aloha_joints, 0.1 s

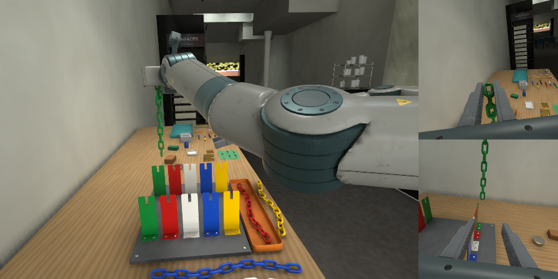R joints 85 14 -98 54 -42 11 -47, 933 68 194, 63 72 -30, 75 -67 -3, 56. L joints 87 29 -65 51 80 -22 -8, 1023 245 423, 92 -38 -10, -38 -93 0, 20. Torso joints 753. Camera 366 682 437, 68 -69 -27, -72 -70 -3
[1.510, 0.503, -1.128, 0.897, 1.398, -0.380, -0.135, 0.16, 1.482, 0.237, -1.710, 0.943, -0.731, 0.185, -0.821, 0.44, 0.753]

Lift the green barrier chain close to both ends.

[1.482, 0.436, -1.055, 0.742, 1.574, -0.374, -0.414, 0.11, 1.492, 0.235, -1.715, 0.924, -0.721, 0.218, -0.803, 0.44, 0.753]
